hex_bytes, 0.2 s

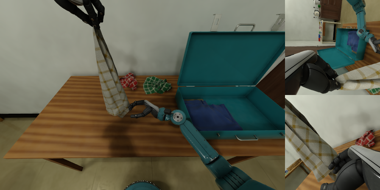R -53 424 297, -95 17 -27, -27 1 96, 36, tips 15 21 125, 21 72 125, 4 73 125. L -136 61 346, 11 75 65, -99 0 16, 0, tips 14 -39 125, 21 -52 126, 4 -51 125. Base. Head 0 46. Camera 583, 0 72 70, 100 0 0

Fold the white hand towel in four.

8078CB8528008008009FD800800800800800800800800800800800800800800800FFF800800800800800800800800800800800800800800
